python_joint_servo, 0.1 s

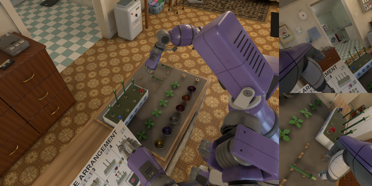R joints 120 54 -84 91 102 -68 -50, 570 -216 108, 16 -19 -97, 17 97 -17, 15, tips 15 26 124, 15 68 125, 6 43 74, -10 40 66. L joints 136 117 -59 127 123 -62 -2, 343 350 352, 40 -26 -88, -83 29 -47, 96, tips 15 12 123, 21 -106 124, 4 -106 125, -13 -107 122. Torso joints 339. Base. Camera 223 503 909, 33 -52 -78, -88 -46 -7
right.servo_j([2.100, 0.948, -1.469, 1.588, 1.774, -1.181, -0.876])
right.gripper.move(0.015)
right.move_thumb(0.015, 0.026, 0.124)
right.move_index(0.015, 0.068, 0.125)
right.move_middle(0.006, 0.043, 0.074)
right.move_ring(-0.010, 0.040, 0.066)
left.servo_j([2.367, 2.043, -1.031, 2.215, 2.146, -1.085, -0.030])
left.gripper.move(0.096)
left.move_thumb(0.015, 0.012, 0.123)
left.move_index(0.021, -0.106, 0.124)
left.move_middle(0.004, -0.106, 0.125)
left.move_ring(-0.013, -0.107, 0.122)
torso.move(0.339)
base.move(0.000, 0.000, 0.000)

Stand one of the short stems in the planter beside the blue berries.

right.servo_j([2.093, 0.830, -1.471, 1.314, 1.869, -1.335, -0.974])
right.move_middle(0.006, 0.044, 0.074)
left.servo_j([2.368, 2.043, -1.030, 2.214, 2.147, -1.086, -0.030])
